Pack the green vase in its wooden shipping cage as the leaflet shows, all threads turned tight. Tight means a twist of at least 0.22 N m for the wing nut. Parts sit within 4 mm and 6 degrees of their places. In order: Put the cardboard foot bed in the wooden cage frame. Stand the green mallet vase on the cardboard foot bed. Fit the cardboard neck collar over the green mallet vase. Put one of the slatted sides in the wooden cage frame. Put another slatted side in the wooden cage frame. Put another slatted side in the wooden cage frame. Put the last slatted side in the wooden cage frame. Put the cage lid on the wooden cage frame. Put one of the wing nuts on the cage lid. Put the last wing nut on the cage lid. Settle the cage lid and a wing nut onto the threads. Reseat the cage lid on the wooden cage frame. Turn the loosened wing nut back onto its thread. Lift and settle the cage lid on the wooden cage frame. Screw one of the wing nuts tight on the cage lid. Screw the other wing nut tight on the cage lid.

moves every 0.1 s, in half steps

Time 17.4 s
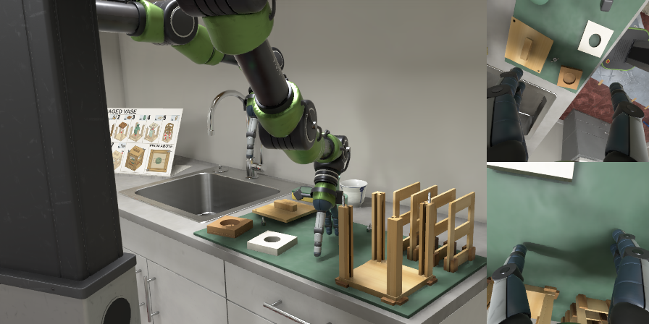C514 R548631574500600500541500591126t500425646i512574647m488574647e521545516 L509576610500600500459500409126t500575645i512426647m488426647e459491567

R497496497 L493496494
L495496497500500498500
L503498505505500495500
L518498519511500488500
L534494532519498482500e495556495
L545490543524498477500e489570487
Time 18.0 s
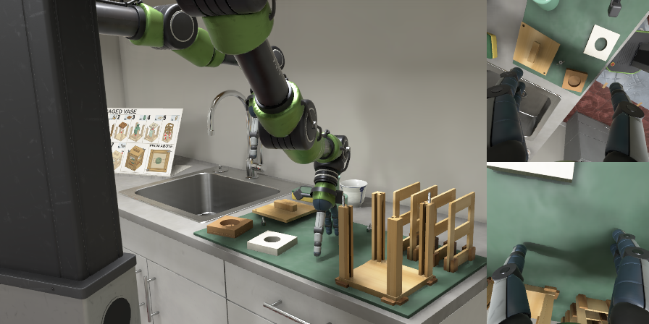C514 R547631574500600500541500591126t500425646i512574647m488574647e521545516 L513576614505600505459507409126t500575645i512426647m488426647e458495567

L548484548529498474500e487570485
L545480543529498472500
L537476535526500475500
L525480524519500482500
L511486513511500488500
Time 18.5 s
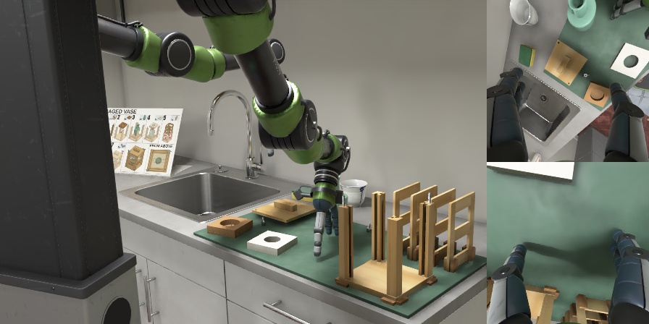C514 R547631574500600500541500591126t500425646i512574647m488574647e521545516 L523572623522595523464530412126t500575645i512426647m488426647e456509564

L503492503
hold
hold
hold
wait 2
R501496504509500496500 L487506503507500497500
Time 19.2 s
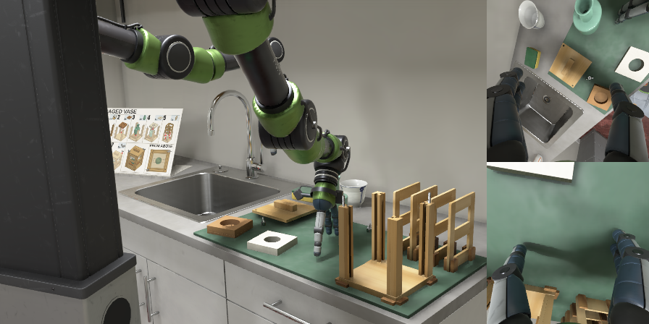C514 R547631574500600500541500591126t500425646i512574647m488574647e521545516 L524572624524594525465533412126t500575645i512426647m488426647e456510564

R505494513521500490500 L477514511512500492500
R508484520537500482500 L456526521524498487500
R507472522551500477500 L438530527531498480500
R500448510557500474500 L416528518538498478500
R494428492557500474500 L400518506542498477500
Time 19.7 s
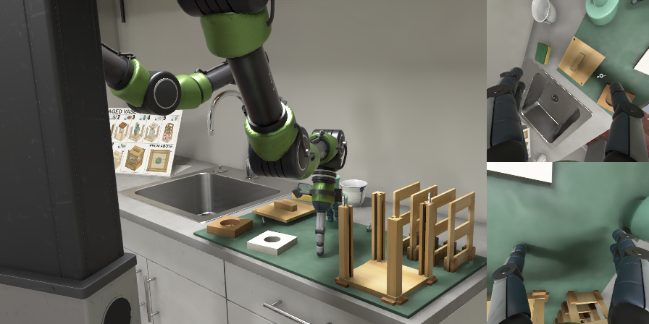C514 R550627579512596526539472587126t500425646i512574647m488574647e514558501 L516577629533585540469550419126t500575645i512426647m488426647e445533557

R489406475553496473500 L386502488544498477500
R490390463546488468500 L375488471546496480500
R497380458535476457500 L365478461543496483500
R507378459519464445500 L360476458540494489500
R516378457503456435500 L356480467533494497500
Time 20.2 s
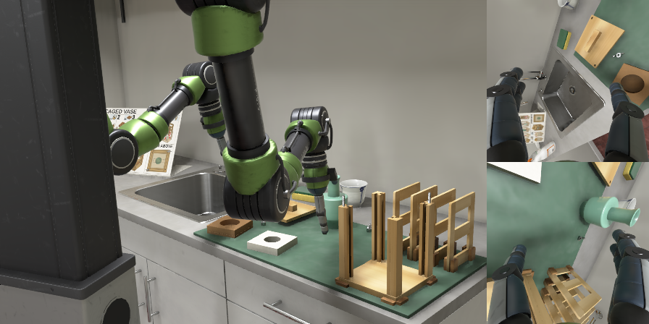C514 R549604573529577556517438577126t500425646i512574647m488574647e503569477 L490574625543563565480576439126t500575645i512426647m488426647e421560537

R521378454489452430500 L351490478530494505500
R523382452477452429500 L349496486524492512500
R523390454467454431500 L347498485521492515500
R524402458455454438500 L348496483519492517500
R523414462443456444500 L347496485514492518500
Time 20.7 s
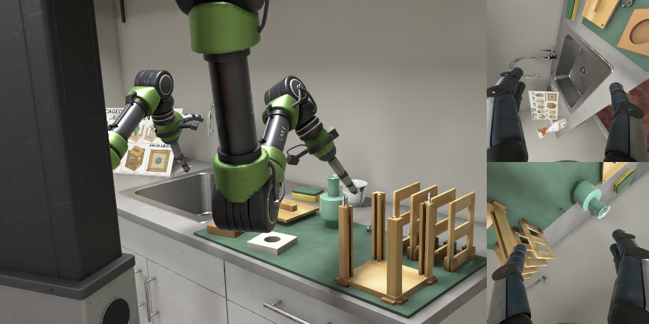C514 R554580563544568558460457581126t500425646i512574647m488574647e499571471 L458572621536553577477585453126t500575645i512426647m488426647e404569520

R525422461433460452500 L346498489510492519500
R524426456428466457500 L348498492506494518500
R523434454429466471500 L348500492504494519500
R521446452433462489500 L347500487502494517500
R523458452440452509500 L347500485500496516500
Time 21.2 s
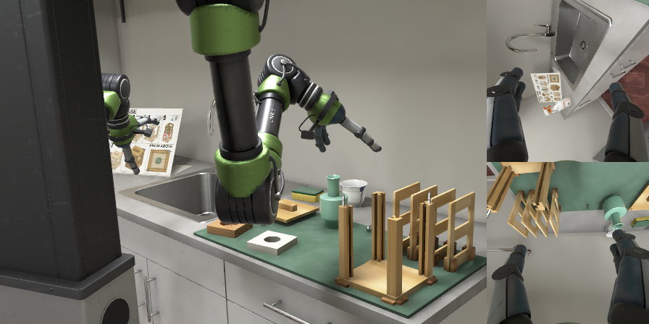C514 R559565554550580535432511572126t500425646i512574647m488574647e500569477 L425572619526552581468584456126t500575645i512426647m488426647e396571510

R527468453445442524500 L347498485499496514500
R532472450452434532500 L347498487499498512500
R534474448455428535500 L346500489500496508500
R535482446461424534500 L350500490501498506500
R533492446468420534500 L356498485503498507500
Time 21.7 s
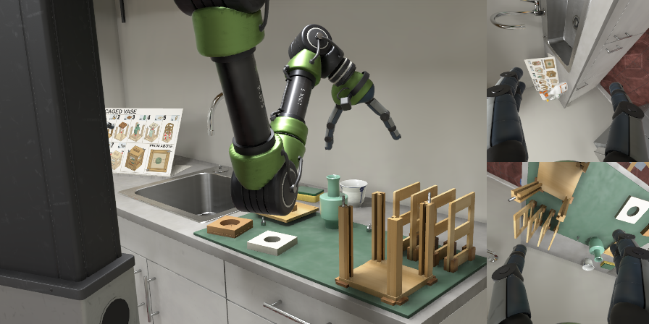C514 R565559543517597519404512526126t500425646i512574647m488574647e509567483 L392572617521554581462581455126t500575645i512426647m488426647e393572506

R533504446474418531500 L378498484
R533510446481418530500 L409498483501498504500
R532510452488430524500 L447498490
R525506461494444517500 L475498494
R516502475498464510500
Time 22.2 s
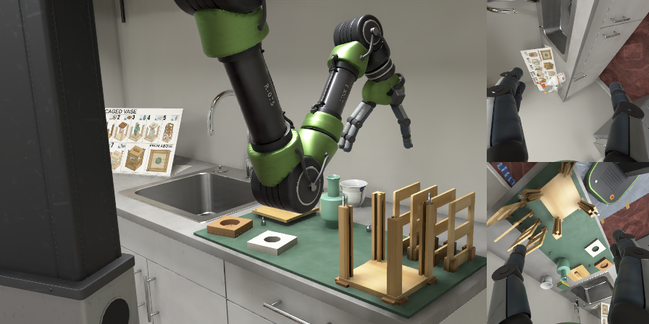C514 R571561533489599506405491472126t500425646i512574647m488574647e518565481 L374572615519554582460580456126t500575645i512426647m488426647e392572506

R507500487
hold
hold
hold
R498498498500500500500
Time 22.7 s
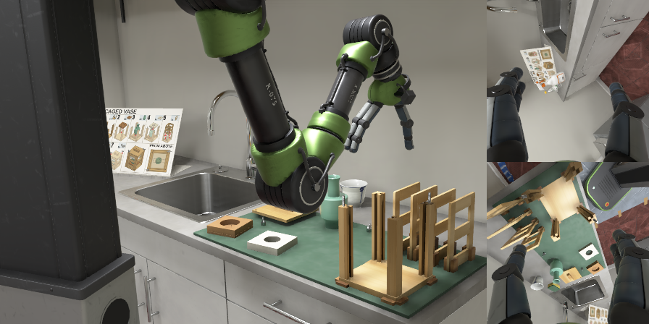C514 R572561532487599505407489464126t500425646i512574647m488574647e519565480 L373572615519554582460580456126t500575645i512426647m488426647e392572506

hold
L499498496
hold
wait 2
L498498498 B501501499
B504507494
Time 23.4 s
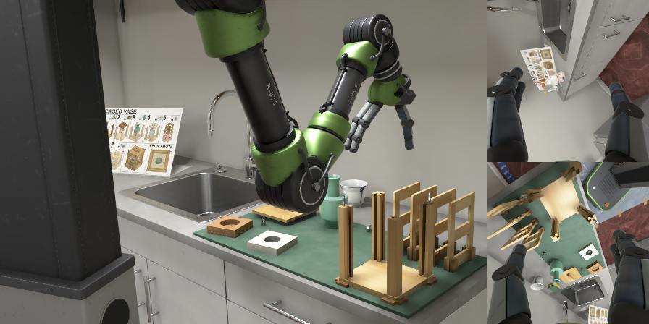C514 R572561531487599505407489464126t500425646i512574647m488574647e519565480 L374572615519554582460580456126t500575645i512426647m488426647e392572506

R498500498 B509517484
B514529474
B520539465
B525547457
B530554451
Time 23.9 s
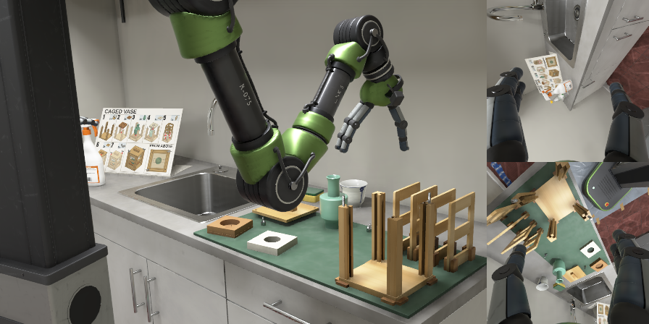C514 R567561531487599506404489475126t500425646i512574647m488574647e510565486 L379571637528554579455580461126t500575645i512426647m488426647e386572525

B532558447
B534560444
B534560443
B533558445
B530554450
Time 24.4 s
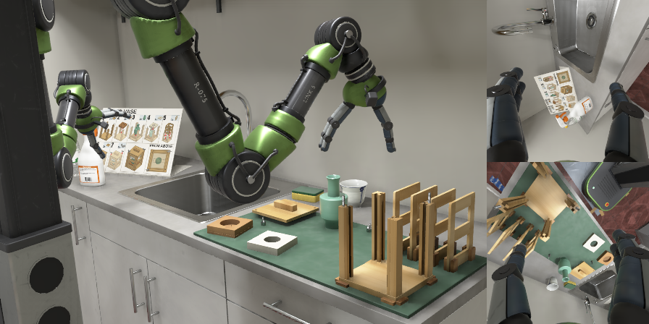C514 R559561534489599508401489494126t500425646i512574647m488574647e495565499 L396572674543554572449580470126t500575645i512426647m488426647e380572561

B526548456
B521541463
B516531471
B511521480
R502500490
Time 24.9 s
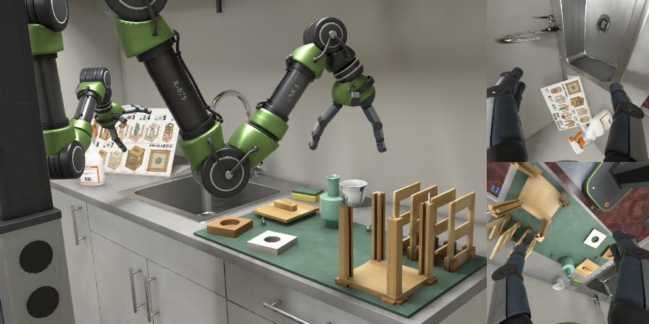C514 R555561536490599509401489505126t500425646i512574647m488574647e486565509 L407572693551555567446580476126t500575645i512426647m488426647e380572585

hold
hold
hold
hold
hold
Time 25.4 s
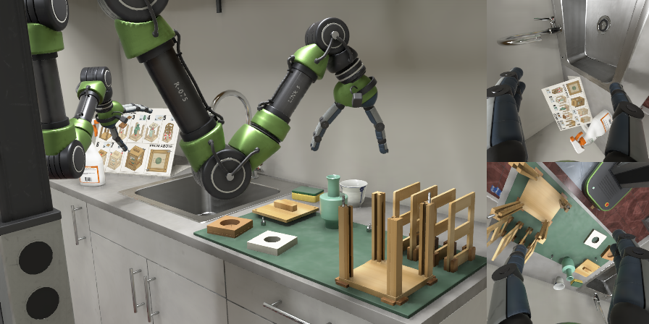C514 R555561534490599510401489505126t500425646i512574647m488574647e486565509 L408571691550554567446580476126t500575645i512426647m488426647e380572585

hold
R498490500e500492500 L498492500e500492500
R497478495e500480500 L497478495e500480500
R497468493e500470500 L497466493e500470500
R499472496e500472500 L497470495e500470500
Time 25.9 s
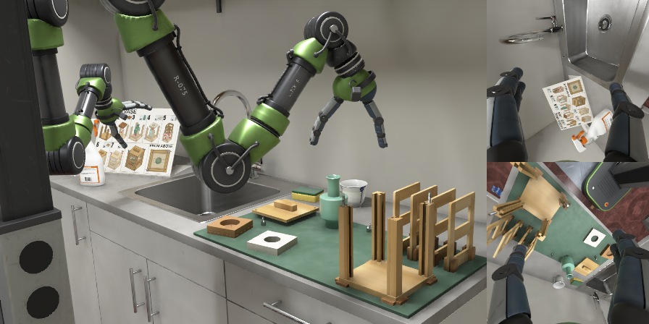C514 R555557535490599510401489505126t500425646i512574647m488574647e486562509 L408568691550554567446580476126t500575645i512426647m488426647e380569585

R498484498
hold
hold
hold
hold
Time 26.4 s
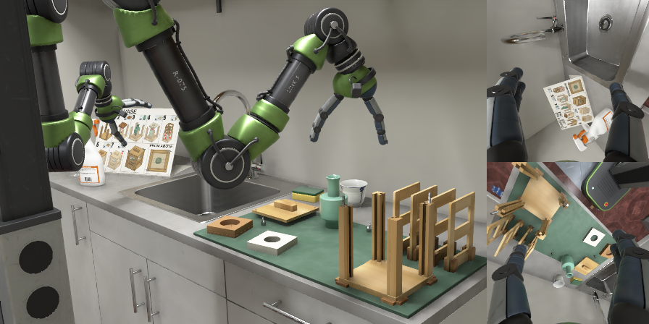C514 R555556535490599509401489505126t500425646i512574647m488574647e486560509 L408567692550554567446580476126t500575645i512426647m488426647e380567585

hold
R488506508500502500500 L498498498
R477516521500504500500t500504500i500496500m500496500
R457532545498508498500t500505500i500495500m500495500
R442546565497512497500
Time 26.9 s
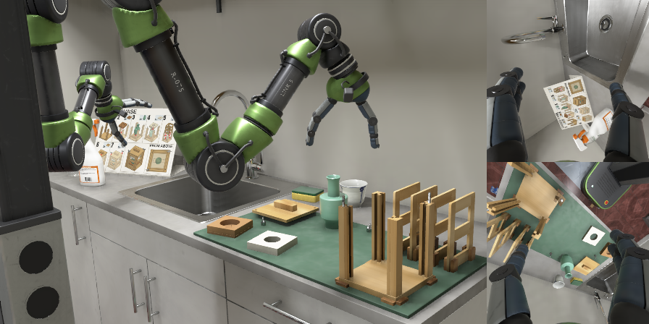C514 R551560539491599509401490508123t500429646i512569647m488569647e483561510 L408567691550554567446580476126t500575645i512426647m488426647e380567585

R425560583497516497500t500504500i500496500m500496500
R415570593497518497500t500504501i500497501m500497501
R409574600497518497500t500514503i500489502m500489502
R407576600497518497500t500504501i500497501m500497501
R409576600497518497500t500512502i500491502m500491502
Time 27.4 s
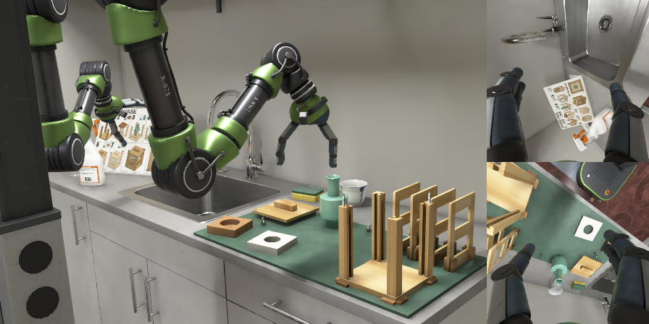C514 R533575560494600507403493521106t500439648i512562648m488562648e468565510 L408567692550554567446580476126t500575645i512426647m488426647e380567585

R409576600496518499500t500494498i500505498m500505498
R409576602496518499500
R409576602497520497500i500506498m500506498
R409576602497520497500
R409576600498518498500
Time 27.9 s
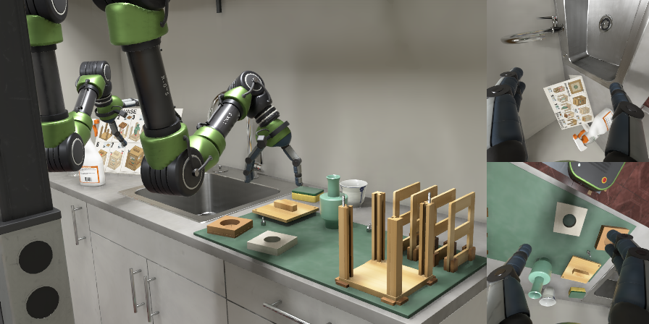C514 R514592583497600504406496535115t500434646i512566647m488566647e462565514 L408567692550554567446580476126t500575645i512426647m488426647e380567585

R409576600498518500500
R409574600498518500500
R409574600496518499500
R412574599497518497500
R417570594498518498500
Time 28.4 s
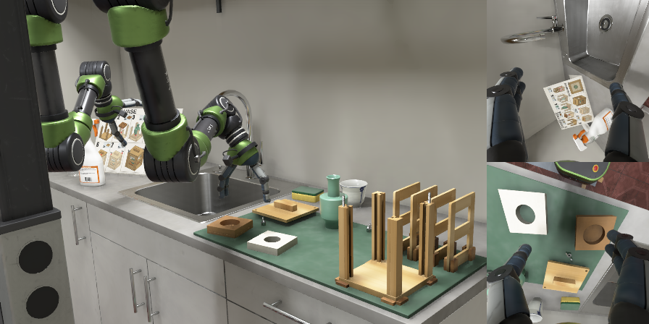C514 R495609605499600501412499547116t500433646i512566647m488566647e461562527 L408567692550554567446580476126t500575645i512426647m488426647e380567585

R423562585498516498500
R440548566500512500500
R457534545500508500500
R476518523
hold
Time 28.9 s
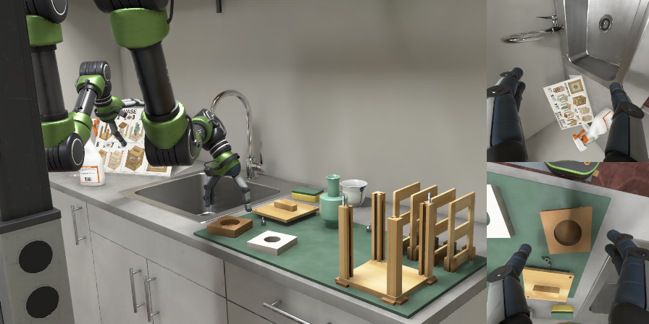C514 R484617617501600500416501554116t500433646i512566647m488566647e458557540 L407567692550554567446580476126t500575645i512426647m488426647e380567585

hold
hold
hold
R500498498500502500500
hold
R500506498
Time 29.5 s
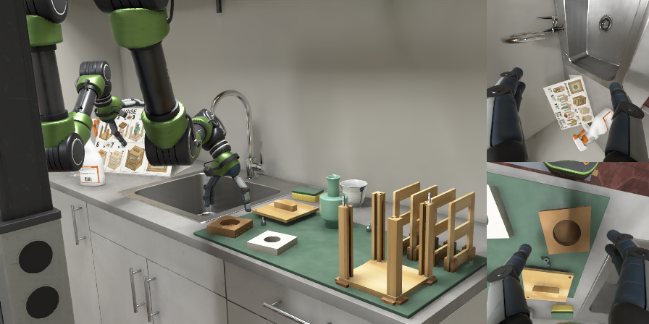C514 R484617617500600500416500555116t500433646i512566647m488566647e458556541 L407567692550554567446580476126t500575645i512426647m488426647e380567585

R501518496
R503536497
R503554497
R503562497
R501560496
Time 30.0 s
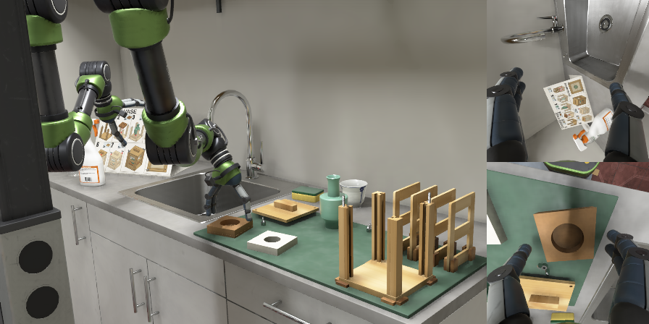C514 R485626617500600500416500555116t500433646i512566647m488566647e459556542 L408567692550554567446580476126t500575645i512426647m488426647e380567585

R501544496t500507500i500492500m500492500
R501530496t500511500i500489500m500489500
Rt500511500i500489500m500489500
Ri500496500m500496500
R498500498t500507500i500494500m500494500
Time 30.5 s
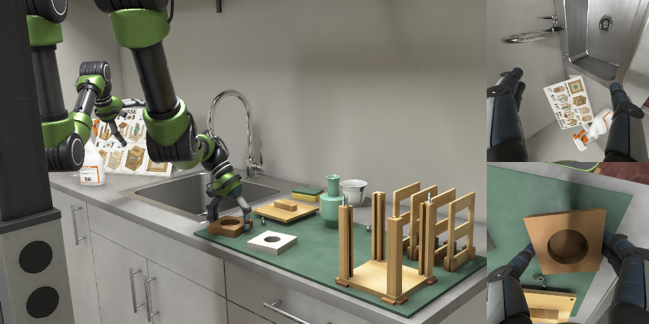C514 R485632617500600500416500555094t500444646i512556647m488556647e459555543 L407567692550554567446580476126t500575645i512426647m488426647e380567585

Rt500519500i500485501m500485501
Rt500531498i500475500m500475500
Rt500532497i500475499m500474499
Rt500533496i500473498m500473498
Rt500530496i500475498m500474498
Rt500526498i500477499m500477499
Rt500522499i500481500m500481500
Rt500519500i500484500m500484500
R501498496t500516500i500486500m500486500
R501498494t500514500i500487500m500487500
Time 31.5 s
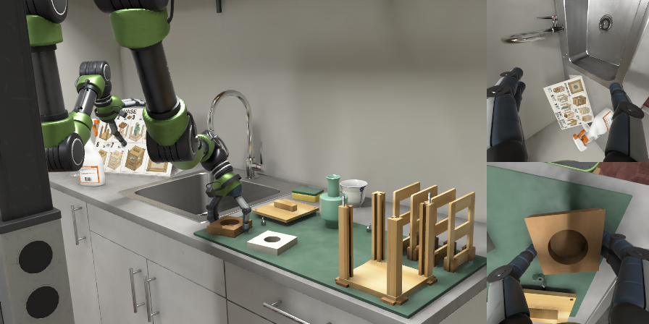C514 R485632617500600500416500555088t500448645i512553647m488553647e459555543 L407567692550554567446580476126t500575645i512426647m488426647e380567585

R500498492t500515500
Rm500486500
Rt500516500
hold
R500498498
hold
R500492498
